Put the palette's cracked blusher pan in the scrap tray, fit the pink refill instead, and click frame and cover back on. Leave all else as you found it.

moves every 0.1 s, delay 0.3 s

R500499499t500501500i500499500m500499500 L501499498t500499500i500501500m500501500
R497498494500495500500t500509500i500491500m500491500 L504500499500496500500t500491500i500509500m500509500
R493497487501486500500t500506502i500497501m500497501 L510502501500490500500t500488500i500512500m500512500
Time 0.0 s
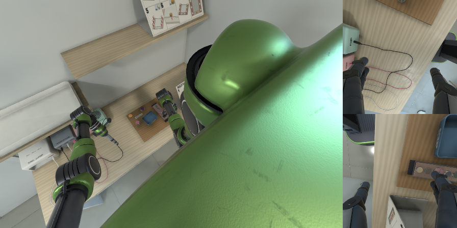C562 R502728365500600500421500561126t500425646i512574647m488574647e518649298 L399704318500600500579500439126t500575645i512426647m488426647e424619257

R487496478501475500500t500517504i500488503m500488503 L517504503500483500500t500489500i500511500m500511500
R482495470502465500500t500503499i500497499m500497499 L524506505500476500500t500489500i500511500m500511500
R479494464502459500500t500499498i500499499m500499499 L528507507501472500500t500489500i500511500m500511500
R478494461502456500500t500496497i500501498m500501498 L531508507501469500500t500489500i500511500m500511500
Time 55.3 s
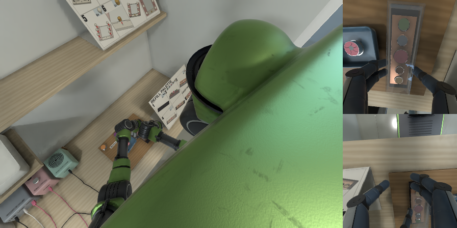C562 R478717326499600498442498419044t500469645i512530647m488530647e544648272 L445724332498600498559503581049t500534644i512467646m488467646e450640238

hold
hold
hold
L500499498
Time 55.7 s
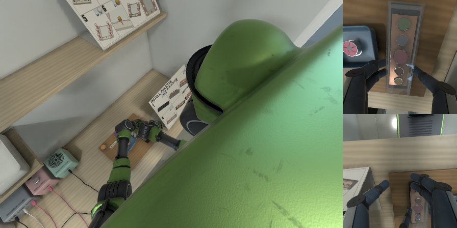C562 R478717326499600498442498419044t500469645i512530647m488530647e544648273 L445724332498600499558502581049t500534644i512467646m488467646e450640238

hold
L500499498
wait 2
L501498496504501499500
L502498494508501499500
L503499491511501498500
L503500491511500498500
L502501493508500499500
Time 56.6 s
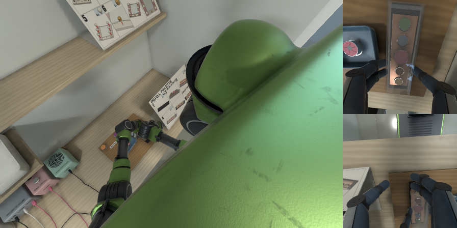C562 R478717326499600498442498419044t500469645i512530647m488530647e544648272 L445724332499600501559500581049t500534644i512467646m488467646e450642235

L501502496
L500504499502500500500
L500505500
L500504501
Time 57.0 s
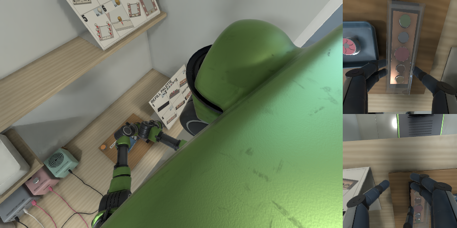C562 R478717326499600498442498419044t500469645i512530647m488530647e544648273 L446724330500599511559491580049t500534644i512467646m488467646e451645228

L500502502
L500500503499500501500
L500500504497500503500
L501501503494500505500
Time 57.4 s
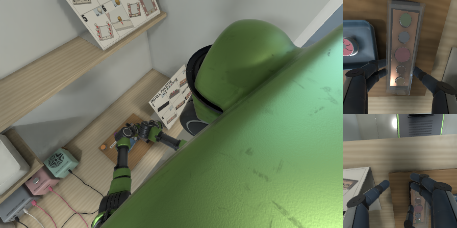C562 R478717326499600498442498419044t500469645i512530647m488530647e544648272 L446726330501599512559490580049t500534644i512467646m488467646e451645228

L502503503491499506500
L501503502491499503500
L500504501493500500500
L500503500496500498500
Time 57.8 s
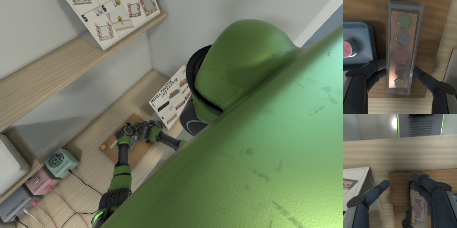C562 R478717326499600498442498419044t500469645i512530647m488530647e544648273 L446727331497600508559495580049t500534644i512467646m488467646e451643233

hold
hold
hold
hold
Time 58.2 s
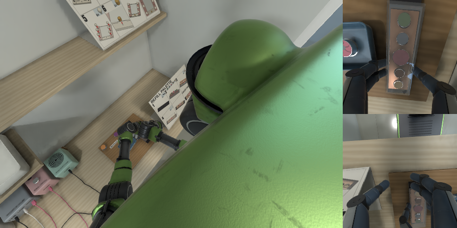C562 R478717326499600498442498419044t500469645i512530647m488530647e543648272 L446728332496600501559502581049t500534644i512467646m488467646e450641237

L500501499
L500504499
L500505499
L500504499
L500503498
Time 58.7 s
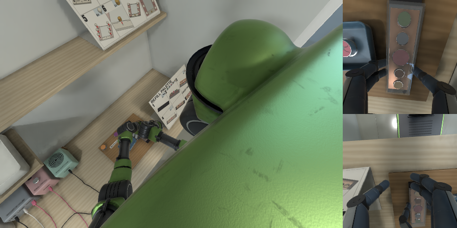C562 R478717326499600498442498419044t500469645i512530647m488530647e544648273 L446728332497600500559502581049t500534644i512467646m488467646e450640238

hold
L500500499
L500497499
L500495499
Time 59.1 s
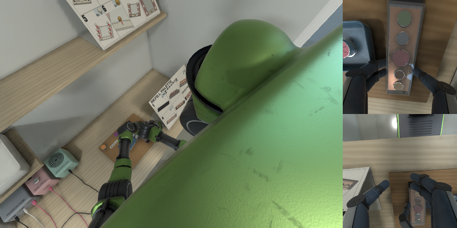C562 R478717326499600498442498419044t500469645i512530647m488530647e543648273 L446729332497600500559502581049t500534644i512467646m488467646e450640239

L500494499
hold
hold
hold
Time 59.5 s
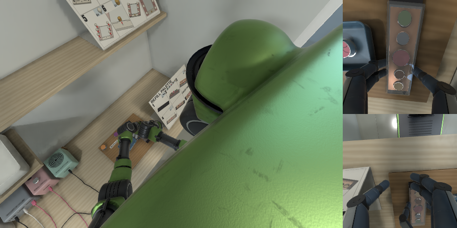C562 R478717326499600498442498419044t500469645i512530647m488530647e544648272 L446728332497600500559502581049t500534644i512467646m488467646e450640238

L500498499
hold
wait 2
L501500500
L502502500t500468489m500529491
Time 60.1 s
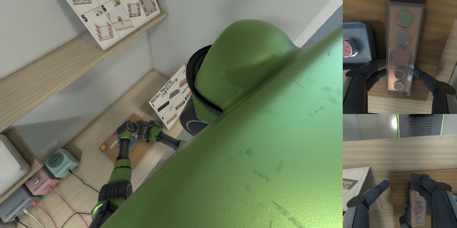C562 R478717326499600498442498419044t500469645i512530647m488530647e544648272 L446728332497600500559502581049t500534644i512467646m488467646e450640238

L502503500
L501502500
hold
hold
hold
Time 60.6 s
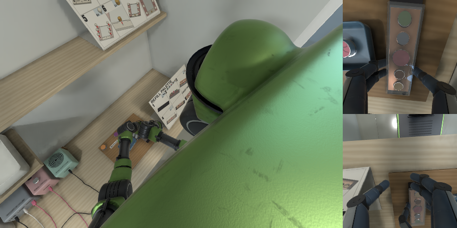C562 R478717326499600498442498419044t500469645i512530647m488530647e544648272 L446729332497600500559502581049t500534644i512467646m488467646e450640239

Lt500475493i500522494m500522494
L500498499t500491499i500508499m500508499
Lt500501500i500499500m500499500
Lt500502500i500498500m500498500
Lt500503500i500497500m500497500
L501498499t500503500i500496500m500496500
L501491499t500504500i500496500m500495500
L501482498
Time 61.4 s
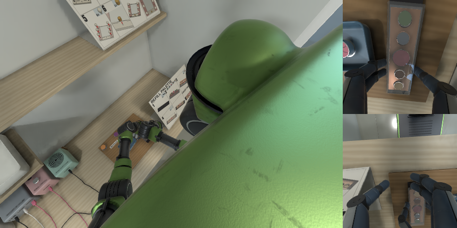C562 R478717326499600498442498419044t500469645i512530647m488530647e544648272 L446729332497600500559502581054t500537645i512465646m488465647e450640239

L500467498t500501501m500498500
L500457498
L500453499t500500501
L500458498
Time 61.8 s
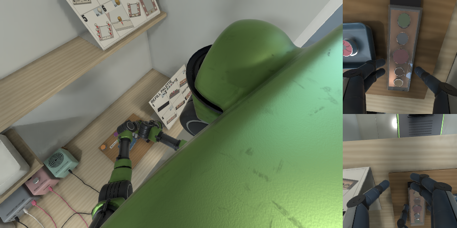C562 R478717326499600498442498419044t500469645i512530647m488530647e544648272 L446724332497600500559501581062t500541645i512461646m488461647e451641236

L500471499
L500484499
hold
hold
